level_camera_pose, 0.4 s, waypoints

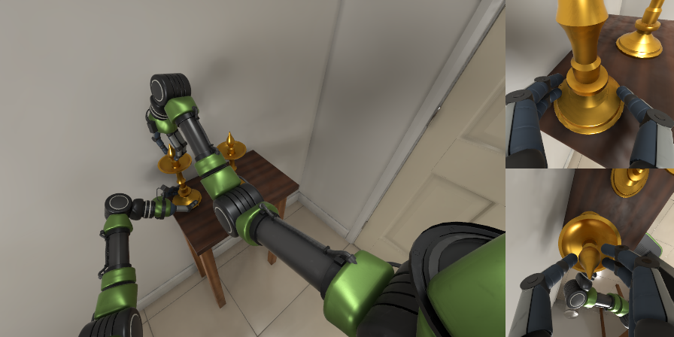R -267 432 556, 0 100 0, 90 0 -43, 34, tips 0 -27 145, 12 25 146, -12 25 147. L -269 649 548, 41 46 79, 85 11 -51, 80, tips 0 49 145, 12 -46 147, -12 -49 146. Base. Camera 1478, 0 67 74, 100 0 0
R433608389500600500590500457034t500500500i500500500m500500500 L433662387541546579585511449080t500500500i500500500m500500500 B500500500

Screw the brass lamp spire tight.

R433608389500600500595500532029t500504500i500496500m500495500 L433664387541547579585511449078t500500501m500503500
